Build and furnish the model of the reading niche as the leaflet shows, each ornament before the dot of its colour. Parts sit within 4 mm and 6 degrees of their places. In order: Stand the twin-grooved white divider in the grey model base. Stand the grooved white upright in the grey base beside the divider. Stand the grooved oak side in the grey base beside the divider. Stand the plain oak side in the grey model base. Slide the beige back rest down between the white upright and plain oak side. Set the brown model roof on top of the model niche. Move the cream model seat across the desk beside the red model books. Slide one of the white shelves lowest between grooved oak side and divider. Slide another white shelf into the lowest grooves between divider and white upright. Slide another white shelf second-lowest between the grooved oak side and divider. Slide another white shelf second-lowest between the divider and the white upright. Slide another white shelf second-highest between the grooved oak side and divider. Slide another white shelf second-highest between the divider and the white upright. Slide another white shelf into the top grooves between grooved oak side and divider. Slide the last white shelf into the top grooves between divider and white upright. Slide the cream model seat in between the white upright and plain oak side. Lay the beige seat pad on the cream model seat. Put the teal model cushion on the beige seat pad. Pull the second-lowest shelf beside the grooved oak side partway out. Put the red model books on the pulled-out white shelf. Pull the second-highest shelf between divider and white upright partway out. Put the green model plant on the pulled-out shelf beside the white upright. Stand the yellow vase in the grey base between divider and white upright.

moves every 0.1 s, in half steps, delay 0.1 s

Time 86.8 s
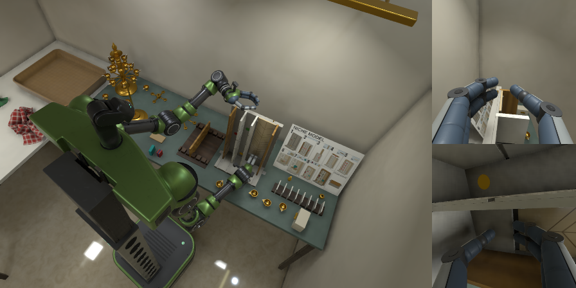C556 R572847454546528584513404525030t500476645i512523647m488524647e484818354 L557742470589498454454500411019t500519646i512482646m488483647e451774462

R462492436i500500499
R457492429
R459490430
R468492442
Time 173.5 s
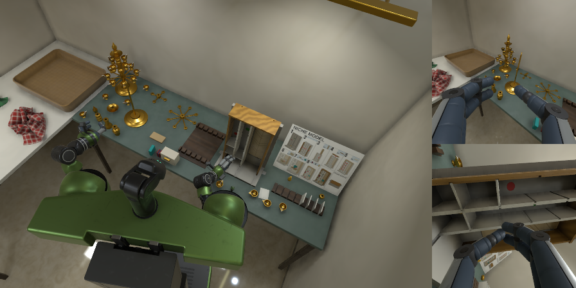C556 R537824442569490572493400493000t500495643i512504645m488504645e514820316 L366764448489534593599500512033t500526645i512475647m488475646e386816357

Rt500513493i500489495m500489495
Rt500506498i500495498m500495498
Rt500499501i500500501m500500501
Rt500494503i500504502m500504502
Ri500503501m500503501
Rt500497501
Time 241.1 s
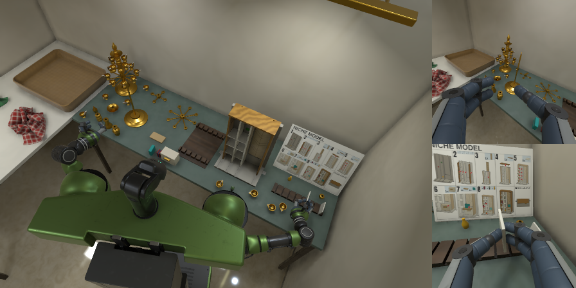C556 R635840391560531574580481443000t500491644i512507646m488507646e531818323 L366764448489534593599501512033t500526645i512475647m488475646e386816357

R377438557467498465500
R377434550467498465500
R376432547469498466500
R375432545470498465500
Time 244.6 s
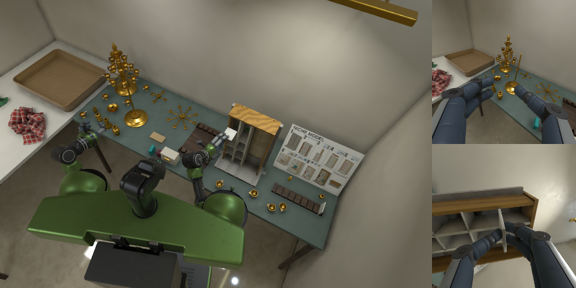C556 R525782449569487572491401491000t500491644i512507646m488507646e507818338 L366764448489534593599500512033t500526645i512475647m488475646e386816357

hold
R508498503
R513500506499498497500
R514500508
R514500508
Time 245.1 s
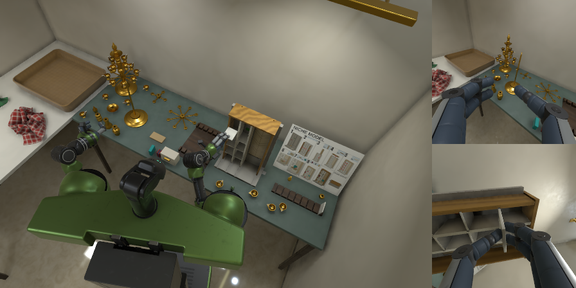C556 R526782450568487572490401491000t500491644i512507646m488507646e508818338 L366764448489534593599500512033t500526645i512475647m488475646e386816357

R509498508
R507498507t500519491m500482491
hold
hold
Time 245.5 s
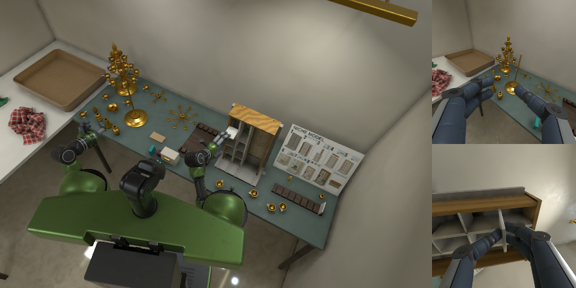C556 R527782451568486572489401491000t500490644i512507646m488506646e508818339 L366764448489534593599500512033t500526645i512475647m488475646e386816357

R503498499
hold
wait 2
R510500511
R516498524501502503500
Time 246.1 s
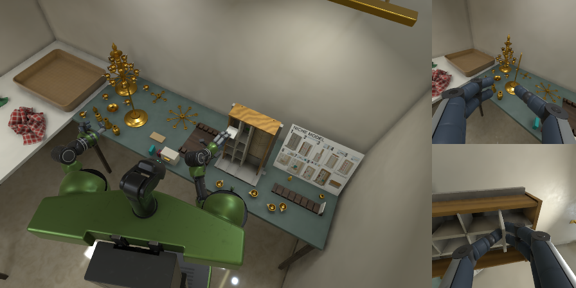C556 R527782452568486572489401491000t500490644i512506646m488506646e508817339 L366764448489534593599500512033t500526645i512475647m488475646e386816357

R522498537
R522498540
R516498531
R512498519
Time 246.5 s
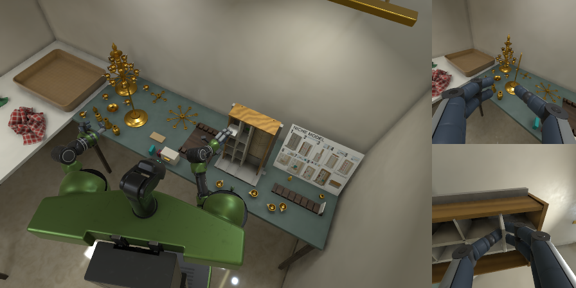C556 R530782457569487572490401491000t500490644i512506646m488506646e507816344 L366764448489534593599500512033t500526645i512475647m488475646e386816357

hold
R503498502
hold
hold
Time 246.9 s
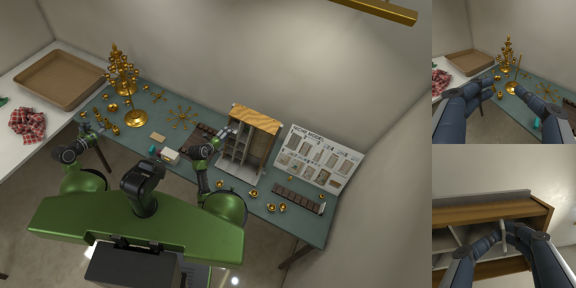C556 R531782460569487572490401491000t500490644i512506646m488506646e507816346 L366764448489534593599500512033t500526645i512475647m488475646e386816357

hold
R502500497t500510496i500491496m500491496
Rt500499500i500499500m500499500
R501500494t500499500i500501500m500501500
R500498493t500498500i500503500m500503500
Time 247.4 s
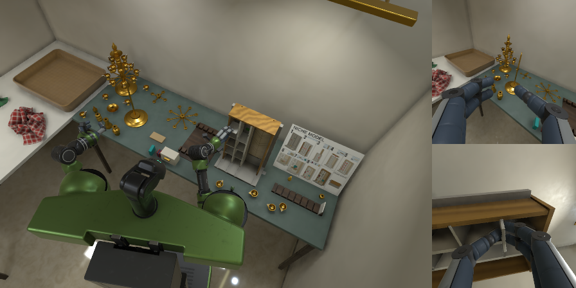C556 R531782460568487572491401491002t500488645i512507646m488507647e507816346 L366764448489534593599500512033t500526645i512475647m488475646e386816357

Rt500497500i500504500m500504500
R498498492
R491500480i500502500
R486504465i500503500m500503500
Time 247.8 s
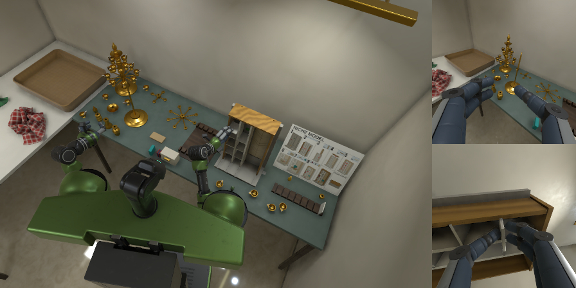C556 R531782459568487572490401491008t500486645i512511646m488511647e507816345 L366764448489534593599500512033t500526645i512475647m488475646e386816357

R496514462m500503500
R511524467i500503500m500503500
R522522490
R528516513
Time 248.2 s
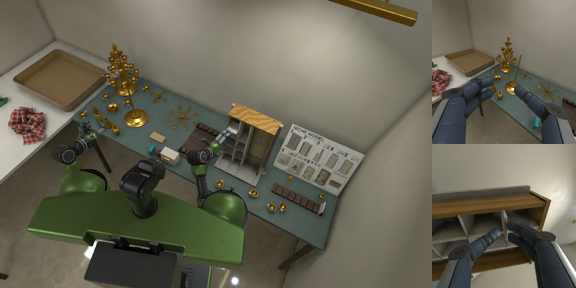C556 R531785454568487572490401491011t500485645i512514646m488514647e509817339 L366764448489534593599500512033t500526645i512475647m488475646e386816357

R525506528t500499500
R522502533
R517500525
R513500517
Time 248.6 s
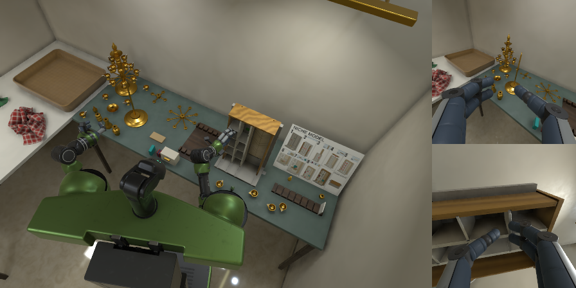C556 R534786458569487572490401491013t500484645i512516647m488514647e509817342 L366764448489534593599500512033t500526645i512475647m488475646e386816357

Ri500498500
R505500503
Ri500497500
hold
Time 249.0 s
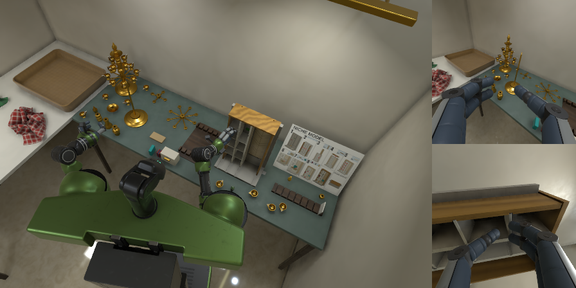C556 R535786460568487572490401491013t500484645i512516647m488514647e509817343 L366764448489534593599500512033t500526645i512475647m488475646e386816357

R504500500
hold
Ri500497500
hold
R499500490
R489500472
R497508451501502506500i500497499
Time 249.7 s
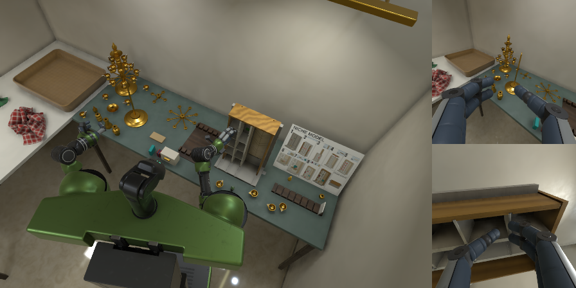C556 R534786459568487572490401491013t500484645i512515647m488514647e509817343 L366764448489534593599500512033t500526645i512475647m488475646e386816357

R524522432507502516500i500498499
R561534425511502524500i500501500
R593546426514500530500
R611552432517502534500
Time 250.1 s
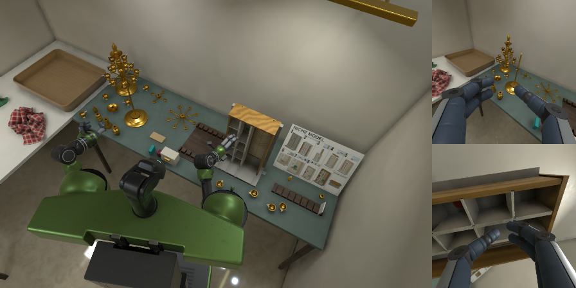C556 R539790449570490571499401488012t500484645i512513646m488514647e511818334 L366764448489534593599500512033t500526645i512475647m488475646e386816357

R617554437517502537500
R617554437519502538500
R617554434519502538500
R615556430519504538500
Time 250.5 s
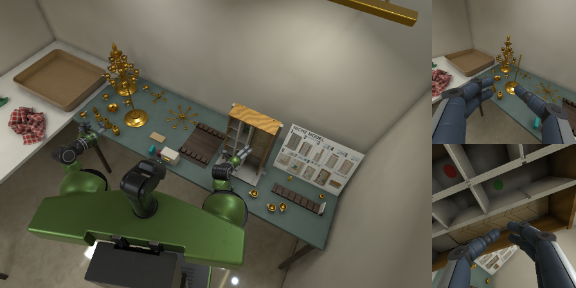C556 R561800438572499570522405477013t500484645i512514647m488514647e513820317 L366764448489534593599500512033t500526645i512475647m488475646e386816357

R611554428520504536500
R610556425520504536500
R609556424520504536500
R609556424520506536500
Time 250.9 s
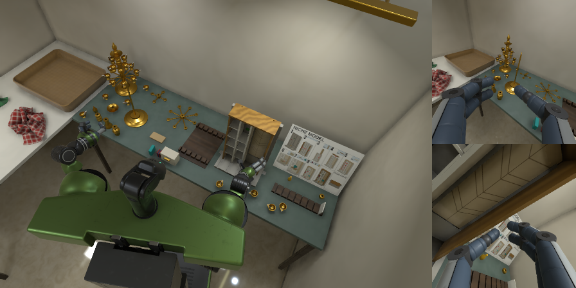C556 R577809428572506569538413468013t500484645i512514647m488514647e509819311 L366764448489534593599500512033t500526645i512475647m488475646e386816357

R609556424520506536500
R609558424521506534500
R609558424523504535500
R610558425523504535500
